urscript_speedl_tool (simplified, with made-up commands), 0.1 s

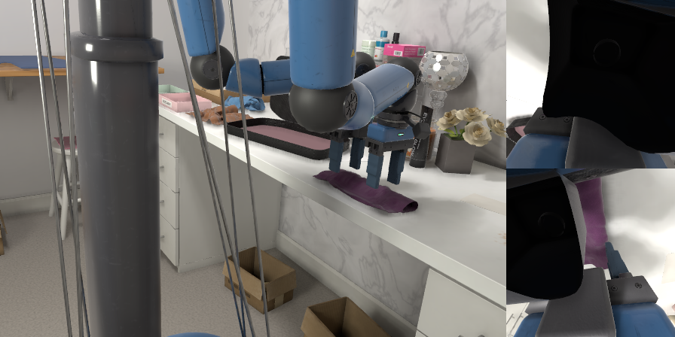R 302 324 918, 0 100 0, 85 1 52, 54. L 236 326 1014, -1 100 0, -85 -1 -52, 54. Base. Camera 1126, 2 32 95, 100 -6 0

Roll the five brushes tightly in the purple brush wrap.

right: speedl(in_tool([-0.001, 0.040, 0.001, 0.00, 0.00, 0.00]), a=5)
right: rq_move(108)
left: speedl(in_tool([0.000, -0.039, 0.002, 0.00, 0.00, 0.00]), a=5)
left: rq_move(108)
set_base([0.000, 0.000, 0.00])
